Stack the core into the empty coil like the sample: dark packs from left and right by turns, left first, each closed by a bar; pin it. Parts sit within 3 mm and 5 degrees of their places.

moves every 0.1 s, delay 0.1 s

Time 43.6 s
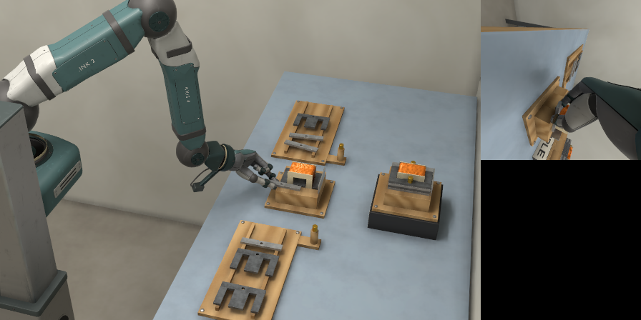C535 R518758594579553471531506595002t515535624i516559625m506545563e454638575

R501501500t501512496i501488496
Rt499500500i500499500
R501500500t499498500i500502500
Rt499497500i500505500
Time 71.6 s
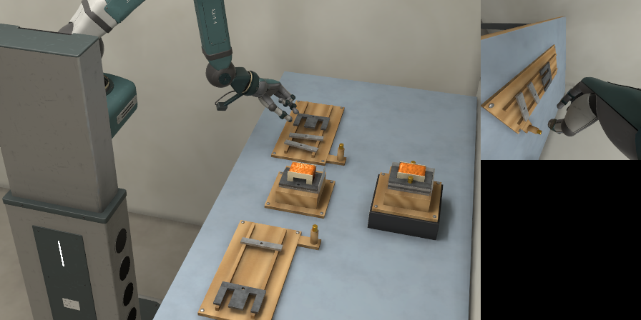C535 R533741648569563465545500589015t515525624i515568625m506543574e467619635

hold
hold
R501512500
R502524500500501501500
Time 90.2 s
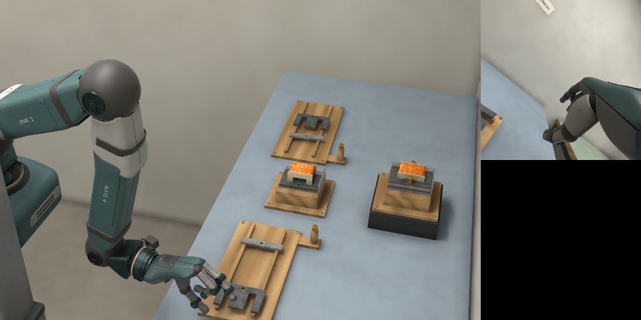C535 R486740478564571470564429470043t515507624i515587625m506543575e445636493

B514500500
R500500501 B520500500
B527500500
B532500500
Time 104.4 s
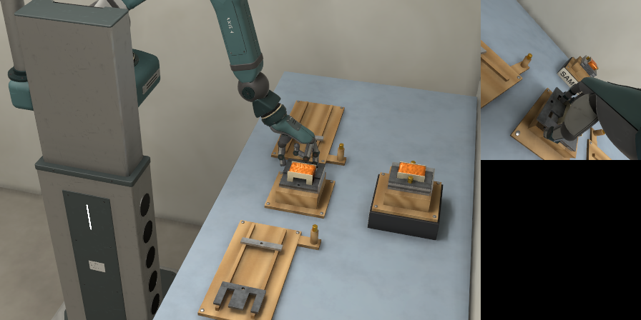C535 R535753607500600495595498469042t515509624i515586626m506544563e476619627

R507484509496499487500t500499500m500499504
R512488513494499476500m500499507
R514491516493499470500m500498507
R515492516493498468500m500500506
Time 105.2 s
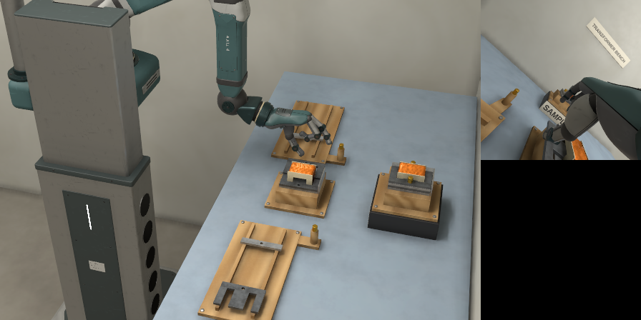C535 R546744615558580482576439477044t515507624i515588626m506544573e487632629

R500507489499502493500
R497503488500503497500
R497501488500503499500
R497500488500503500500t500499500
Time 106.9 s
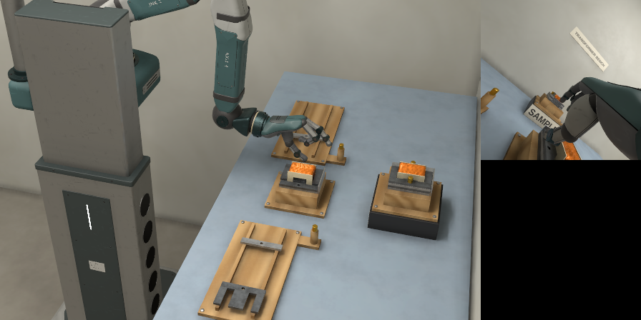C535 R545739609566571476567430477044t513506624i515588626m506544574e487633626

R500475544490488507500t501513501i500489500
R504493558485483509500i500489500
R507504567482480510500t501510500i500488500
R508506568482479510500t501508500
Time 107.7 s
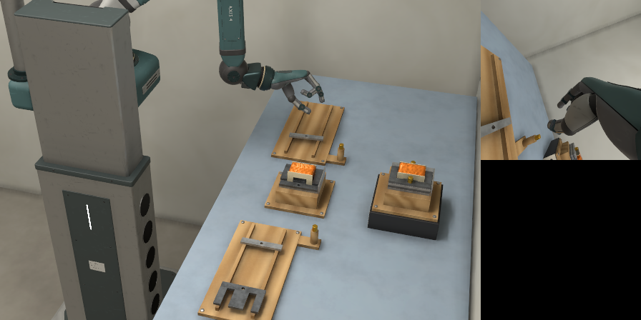C535 R549735658561574474576453545017t515524625i515569626m506544574e482621655

R506507570480477504500t500501500i500499500m499500500
R505507570480477503500m500500501
R505507570481478503500m500500501
R505507569481478502500
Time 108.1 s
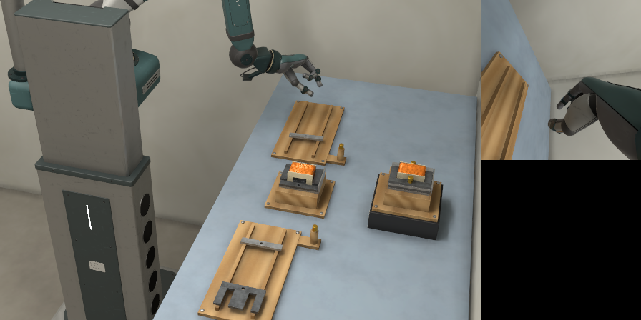C535 R552738685566570473559475577015t515525624i515568626m506543575e480621668

R505507568481478500500
R503506563483480500500
R502505551487484500500
R501503537491489499500
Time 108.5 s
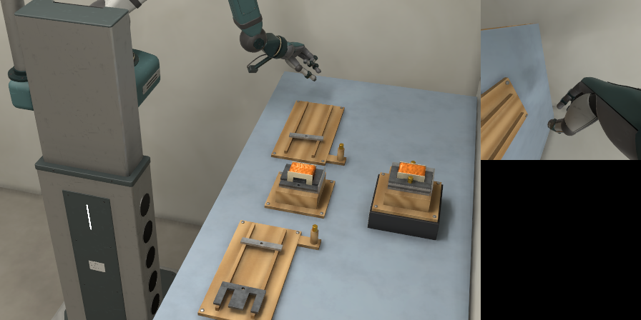C535 R555740708572565475537495593016t515525625i515568626m506543575e479623677

R500502520496494499500
R499500508499498500500
R499500503
hold
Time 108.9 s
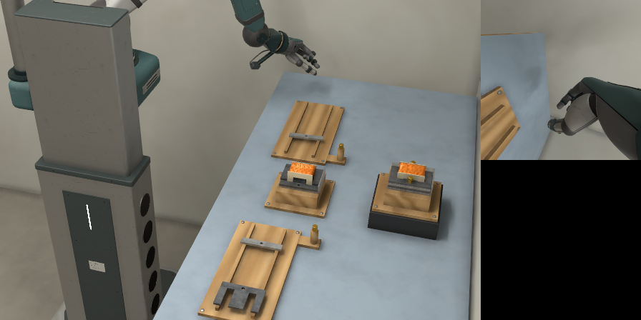C535 R555741715574563477529500596016t515525625i515568626m506543575e478624682

R500500501500500500500
B497500500
B491500500
B484500500
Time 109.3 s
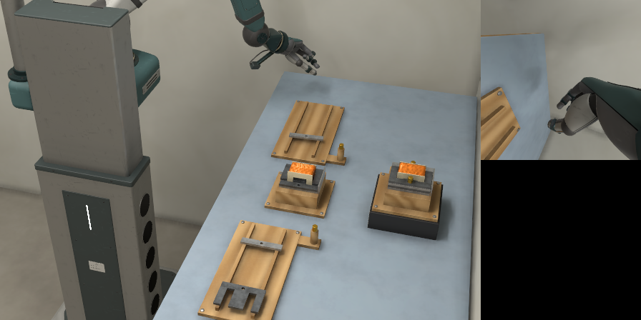C535 R555741714574563477529500596016t515525625i515568626m506543575e478624682

B477500500
B470500500
B464500500
B458500500
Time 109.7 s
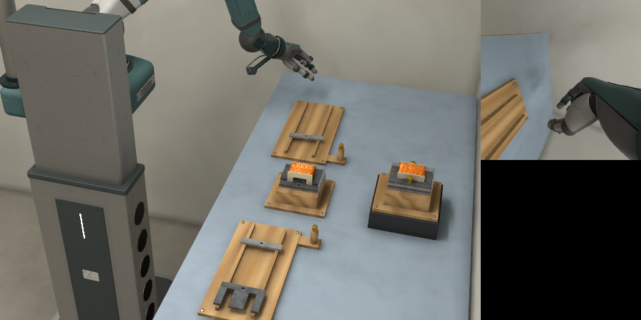C535 R551741702574563477529500596016t515525625i515568626m506543575e474624669

B452500499
B447500499
B443500499
B438500500
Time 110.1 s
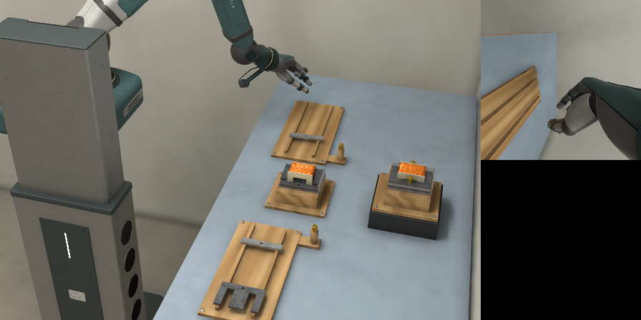C535 R545741682574563477530500596016t515525625i515568626m506543575e467624649

B434500500
B431500500
B428500499
B427500499
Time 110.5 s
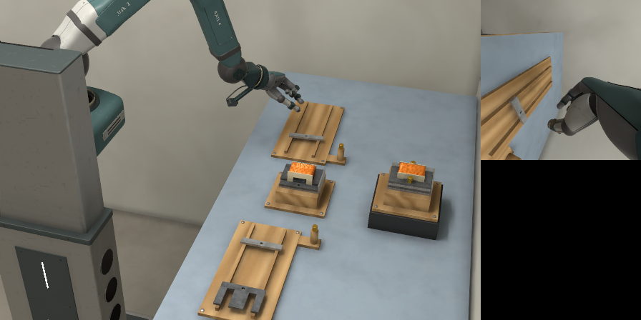C535 R537741658574563477530500596016t515525625i515568626m506543575e461624629

B425500499
R500500500 B423500500
B424500500
B424500500
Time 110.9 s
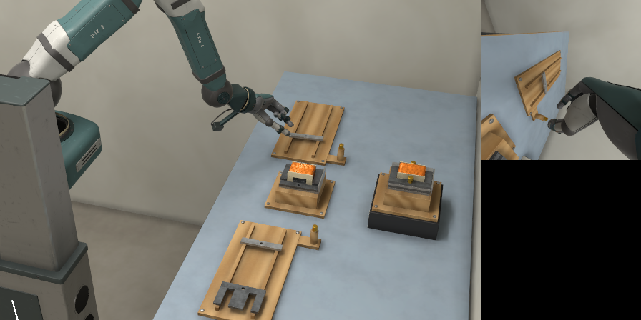C535 R527741624574563477530500595016t515525625i515568626m506543575e449624591

B426500499
B426500499
B429500499
B432500500
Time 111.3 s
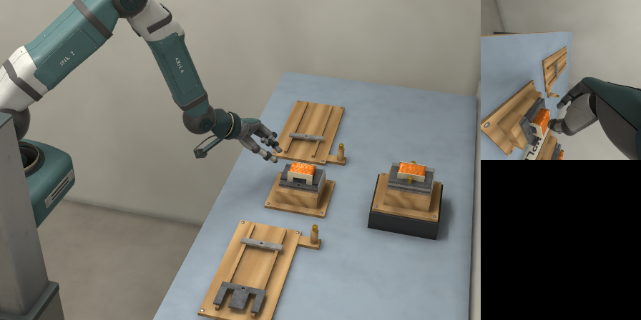C535 R518741598574563477530500595016t515525625i515568626m506543575e442624569

B436500500
B439500500
B444500500
B449500500
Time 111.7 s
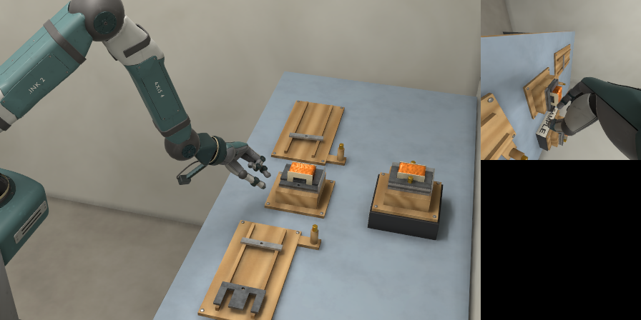C535 R509741570574563477530500595016t515525625i515568626m506543575e432624538

B454500499
B460500499
B466500500
B473500500
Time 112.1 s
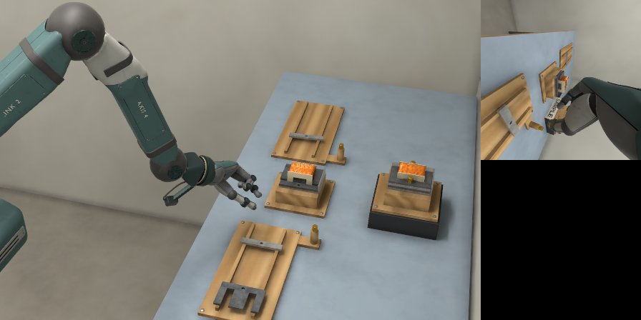C535 R505741555574563477530500595016t515525625i515568626m506543575e427624524

B479500500
B486500500
B492500500
hold
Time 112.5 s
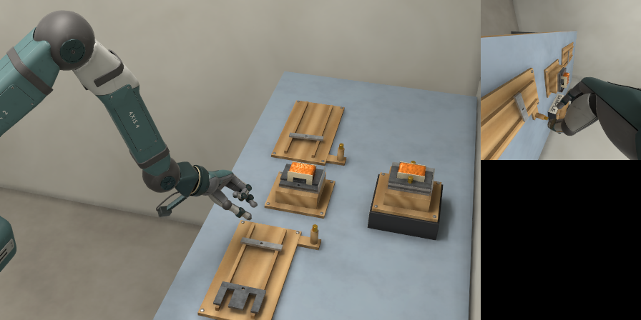C535 R502741547574563477530500595016t515525625i515568626m506543575e425624515

hold
R500502500
R501512501
R502523502
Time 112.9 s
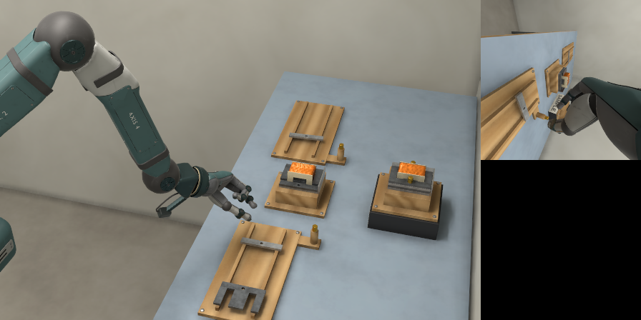C535 R502741547574563477530500595016t515525625i515568626m506543575e425625515

R502527502
R501523502
R500516501
R500509501500500499500
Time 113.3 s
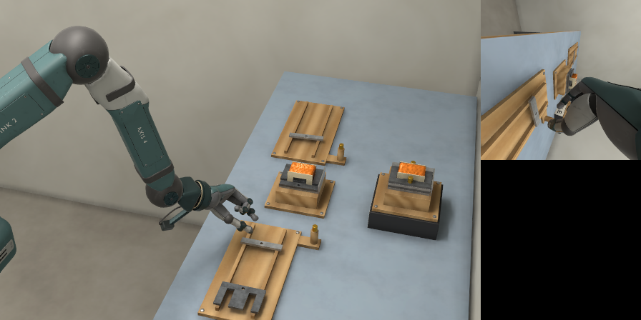C535 R503752548574563477530500595016t515525625i515568626m506543575e429632517

R501504501
R500503501
hold
hold
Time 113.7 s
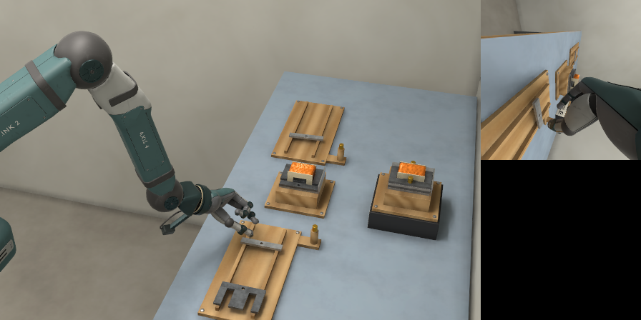C535 R503753548575563477530499595016t515525625i515568626m506543575e430635518

hold
R501509499
R502518498
R503521498500501501500
R502518499
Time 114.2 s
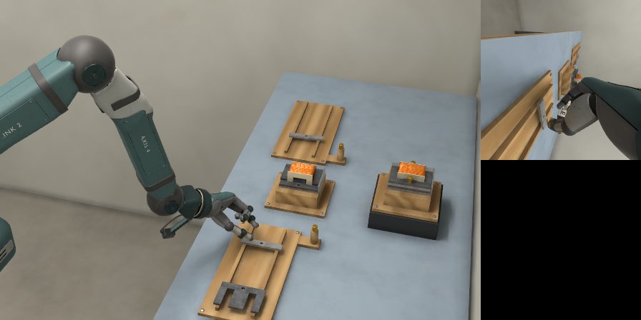C535 R504757548574563477530500595016t515525625i515568626m506543575e432638518

R500515499
R500511500
R500507500
hold
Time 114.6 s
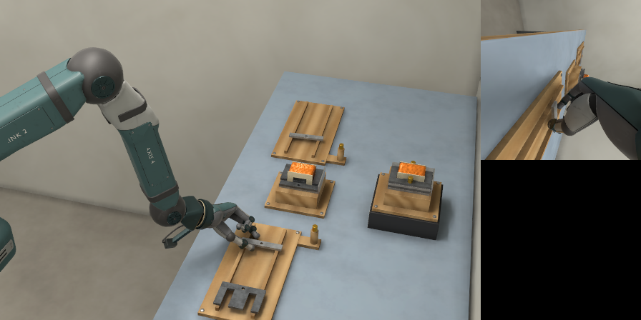C535 R504764547574563476531500595016t515525625i515568626m506543575e434644519

hold
Rt500507500i500494500
hold
Ri500494500
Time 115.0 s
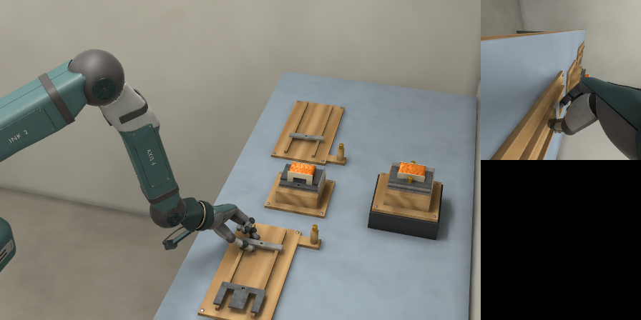C535 R504764547574563476531500595012t515528625i515566626m506543575e434644519

Rt500506500i501493500
Rt500505500i501494500
Rt500501499i500497499
Rt501510496i501489496m500500498
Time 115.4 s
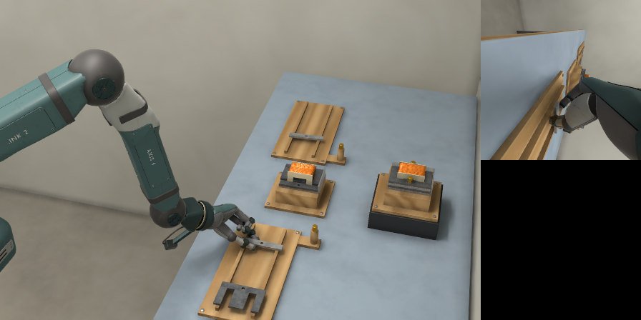C535 R504764547574563476531500595004t515532625i516560627m506543575e434644519

Rt502520493i503481492m500500497
Rt503527489i505475489
Rm500500497
Ri505475489m500500497
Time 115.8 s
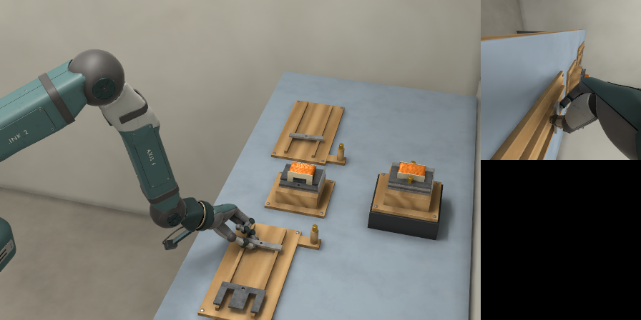C535 R504764547574563476531500595002t515534624i516559625m506544572e434644519

Rm500500497
Rm500500497
R500498500
R499491499m500500497
R498482498500500499500
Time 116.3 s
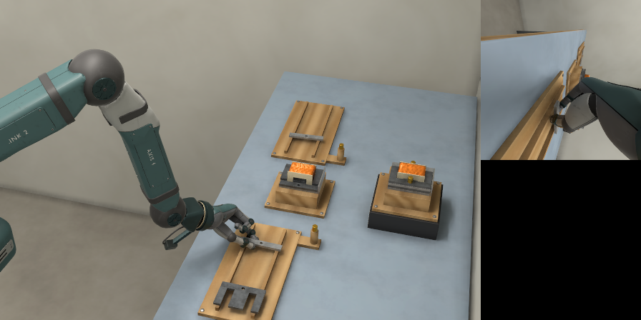C535 R504764547574563476531500595002t515534624i516559626m506544568e434644519

R496472494500500498500m500500497
R494467490500500497500
R494471489500500497500m500500497
R495478491500500497500
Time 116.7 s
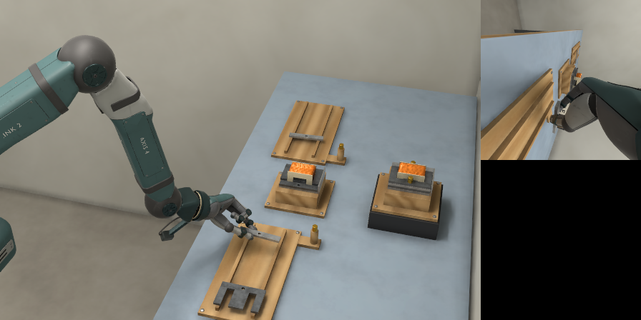C535 R502754545575561476531499595002t515534624i516559626m507544565e431635517

R498488495
hold
hold
hold
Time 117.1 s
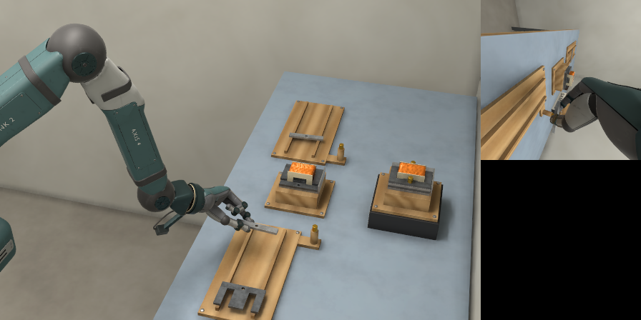C535 R501748543577559476531498595002t515534624i516559626m507544563e429630515

hold
hold
R500500499
hold
R500499499500500500500
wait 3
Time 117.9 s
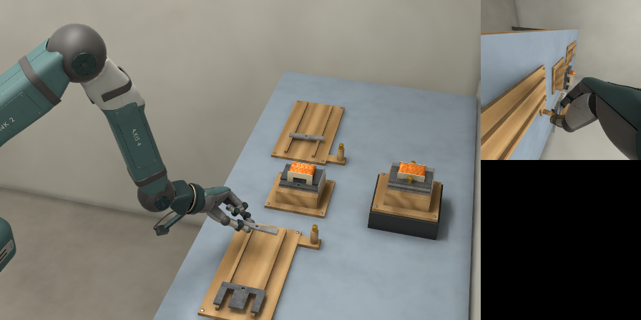C535 R501748543577559476531498595002t515534624i516559626m507544563e429630515

B507500500
B520500500
R500501502 B536500500
B548500500
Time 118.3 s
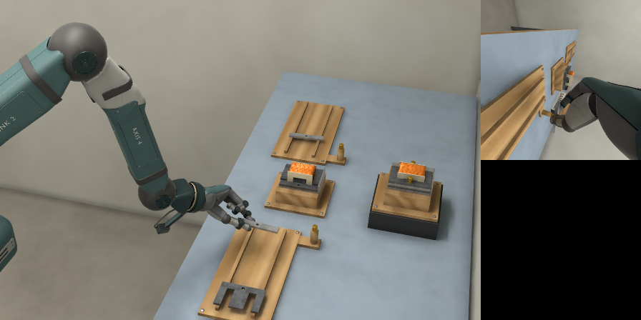C535 R502747545577559476531498595002t515534624i516559626m507544563e430630518

B557500500
B561500500
B561500500
B558500500
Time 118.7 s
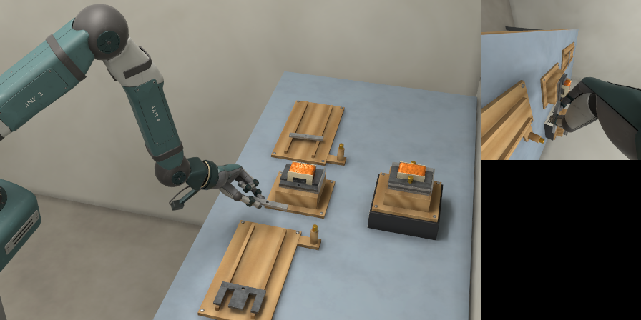C535 R510748570577559476531498595002t515534624i516559626m507544563e439630546

B549500500
B538500500
B523500500
hold
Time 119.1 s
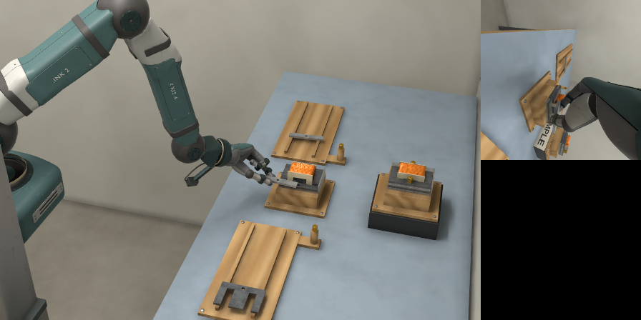C535 R516748589577559476531499595002t515534624i516559626m507544563e444630561

hold
hold
hold
hold
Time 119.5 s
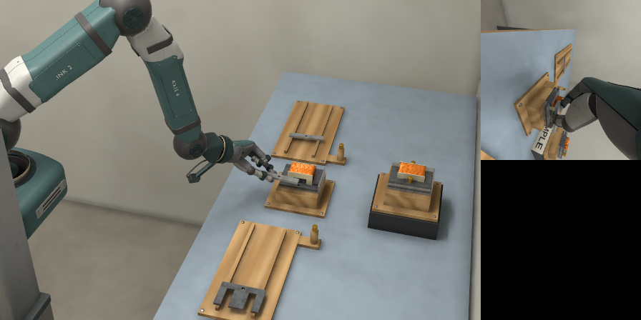C535 R516748589577559476531498595002t515534624i516559626m507544563e444630561

hold
hold
R503506506500499498500
R506513513501498497500
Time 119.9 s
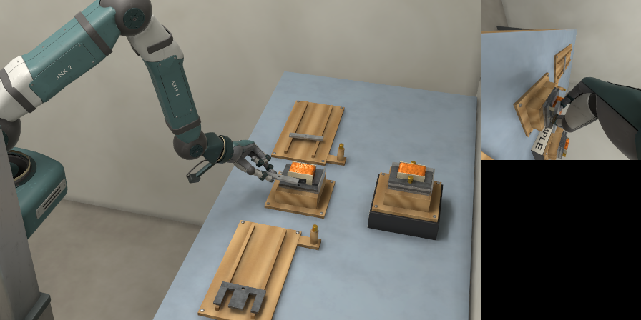C535 R516748589577559476531498595002t515534624i516559626m507544563e444630561

R506515512
R504513507500499499500
R501508503500499499500
R500506502
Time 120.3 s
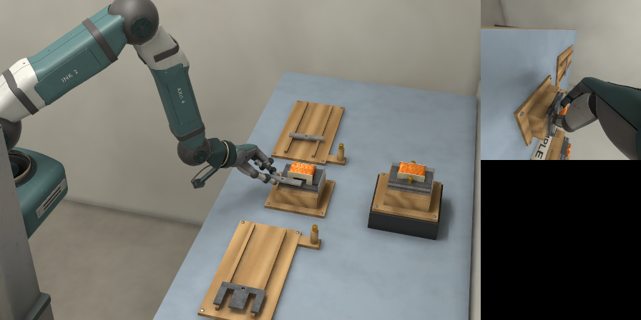C535 R519753593579557478529497596002t515534624i516559626m507544563e447637564

R500504502
R500502501
hold
hold
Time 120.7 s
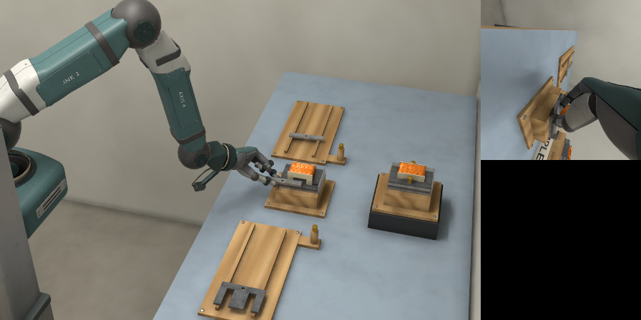C535 R519755594579557478529497596002t515534624i516559626m507544563e447639565

hold
hold
Rt502524491i505474488m500501499
hold
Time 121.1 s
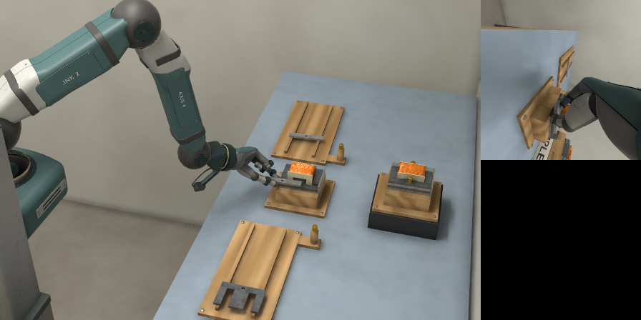C535 R519755594579557478529497596002t515534624i516559626m507544563e447639565

hold
R500501501t501513496i502486495
Rt501500500i500501500m500499501
R500500500t501498500i500502500
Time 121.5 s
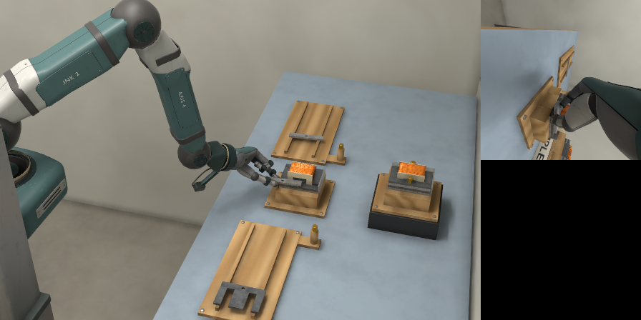C535 R519755594579557478528497596003t515534624i516559625m507545562e447639565

Rt500497500i499504500
Rt500490500i499510500m500500502
Rt500490500i499511500m500498504
Rt500494500i500507500m500499507
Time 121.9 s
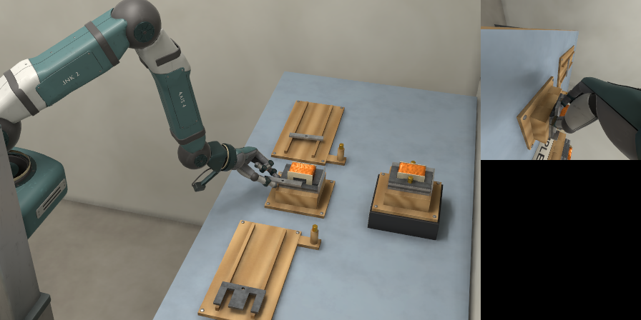C535 R519755594579557478528497596009t515530624i515564626m507544564e447639565

Rm500500504
Ri500499500m500501506
hold
R498495501501500500500m499501503
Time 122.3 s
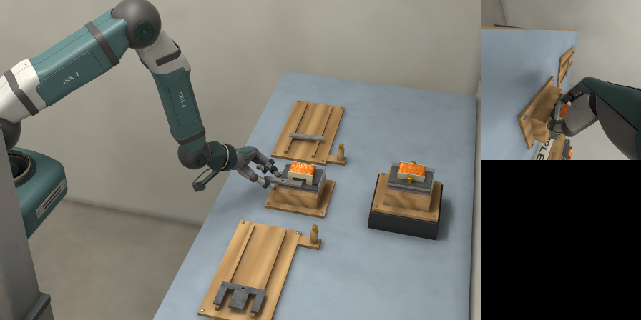C535 R519755594579557478528497596019t515523624i515571626m507543570e447639565

R496485501502500501500m499500502
R495480501507504503500t500489500i500511500
R497484499516509507500t500483500i500517500
R498491498522513510500m500500501
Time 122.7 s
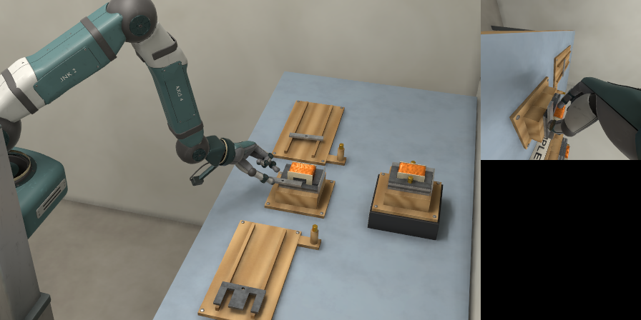C535 R517750594578559479530493595021t515522625i515572626m506543573e445634564

R500494498525514511500
R499496497525514511500
R499496497525515511500
R499496497526514511500
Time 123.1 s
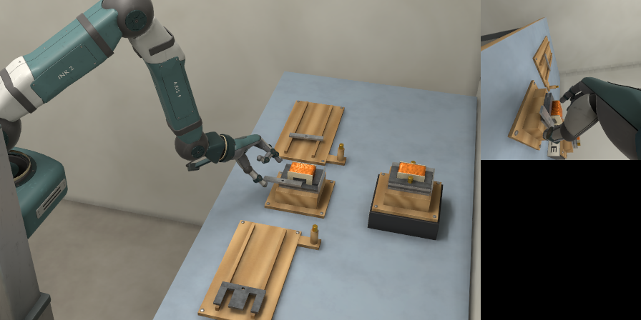C535 R516748594565575489550468580043t515507624i515587626m506543574e444632562

R499496497526514511500
R499497496525513510500
R499498496523512509500
R499498497518510507500
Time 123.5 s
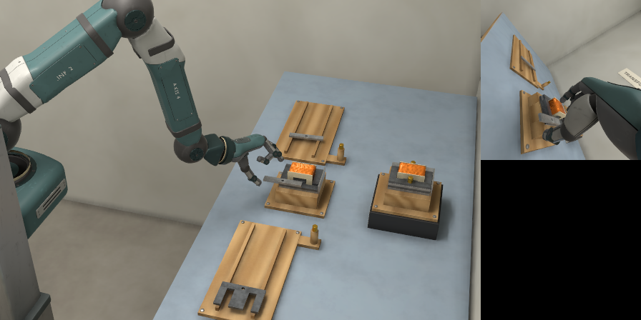C535 R515747593552585507570452553044t515506624i515587626m506543574e445631560

R500498498512506505500
R500499499507504503500
hold
R500500500501501501500
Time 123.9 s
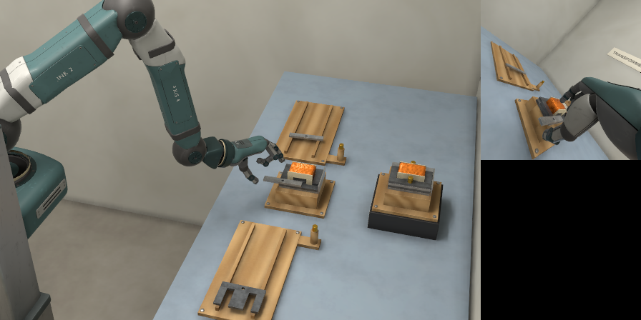C535 R515746593547586520579449535044t515506624i515587626m506543574e445631559

R500500500
hold
hold
R499502511504498491500
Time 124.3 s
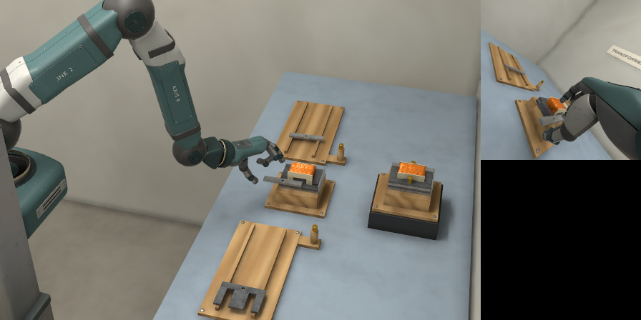C535 R515746593546586520579450534044t515506624i515587626m506543574e445631559

R499504521508496484500
R502505519507497486500
R507503509504499492500
R510501501502501496500
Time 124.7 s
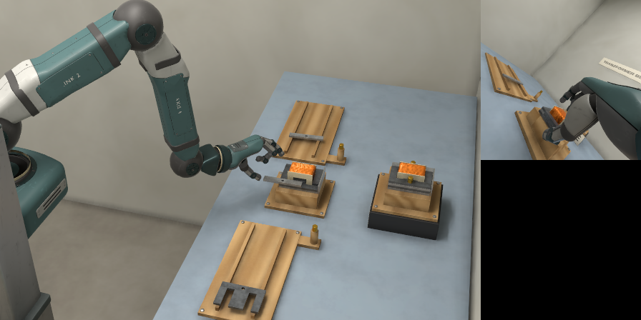C535 R517747599560575528568434532044t515506624i515587626m506543574e449640563

R511500498
R512500497
R511500496500501500500
R511500496500502500500
